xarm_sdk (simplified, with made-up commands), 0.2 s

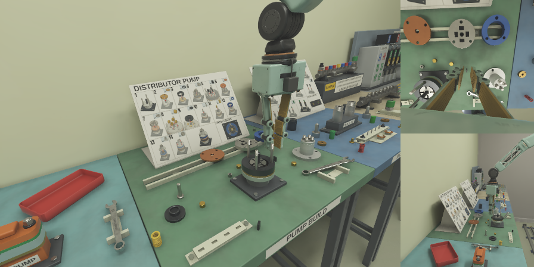R 568 -538 66, 0 0 -100, -88 -48 0, 23. Base. Camera 695 54 344, 17 -91 -37, -99 -15 -9
arm.set_servo_cartesian([567.6, -538.3, 65.9, 180.0, -0.1, -61.5])
arm.set_gripper_position(111)
base.move(0.0, 0.0, 0.0)

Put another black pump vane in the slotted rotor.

arm.set_servo_cartesian([567.6, -538.2, 61.4, 179.9, -0.1, -60.8])
base.move(0.0, 0.1, 0.0)
